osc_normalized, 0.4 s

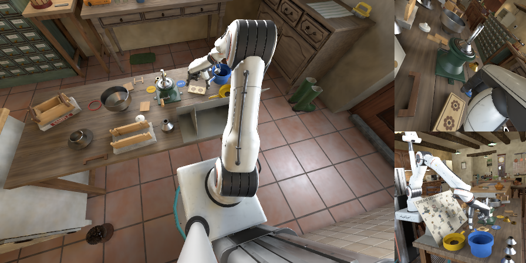R 683 -52 57, 1 0 -100, 46 89 1, 79, tips 21 -3 177, 21 133 180, 9 61 106, -14 57 94, -30 55 84. Base. Camera 4 138 739, 46 -13 -88, -27 -96 0

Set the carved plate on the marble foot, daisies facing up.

[0.004, 0.000, -0.051, 0.000, 0.000, 0.000, -0.20, 0.000, 0.000, 0.000, 0.000, 0.000, 0.000, 0.000, 0.000, 0.000, 0.000, 0.000, 0.000, 0.000, 0.000, 0.000, 0.000, 0.000, 0.000]
